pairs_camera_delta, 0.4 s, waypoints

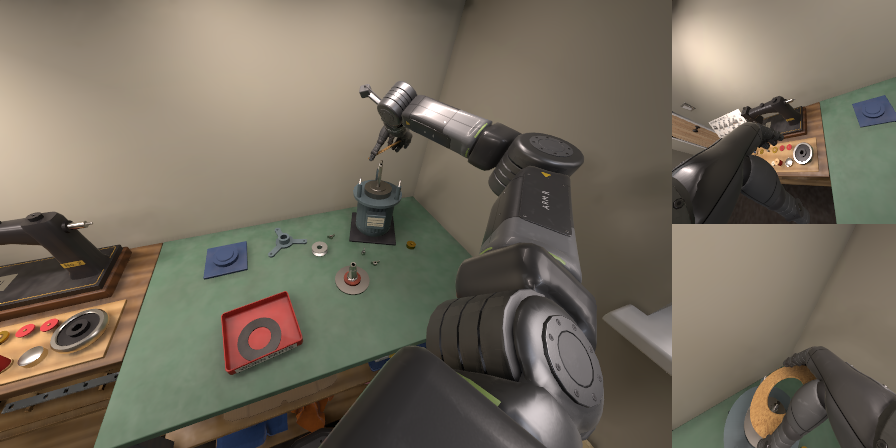R 153 -238 760, -23 54 81, 65 -54 54, 96, tips 15 -18 119, 21 101 126, 4 101 125, -12 97 122, -28 107 100. L -480 46 299, -1 76 65, 69 47 -54, 96, tips 15 12 123, 21 -106 124, 4 -106 125, -13 -107 122, -28 -104 102. Base. Head -44 40. Camera 651, 1 -76 -65

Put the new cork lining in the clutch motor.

R: position x=-7 y=+55 z=+53 rotation rx=+3.1 ry=-1.9 rz=+1.5 grip=-7 thumb thumb_x=-1 thumb_y=+3 thumb_z=+1 index index_x=+0 index_y=+0 index_z=+0 middle middle_x=+0 middle_y=-3 middle_z=+1 ring ring_x=+0 ring_y=+1 ring_z=+0 little little_x=+0 little_y=+0 little_z=+0 | L: position x=+0 y=+0 z=+1 | base forward=+0 left=+0 turn_left=+0.0
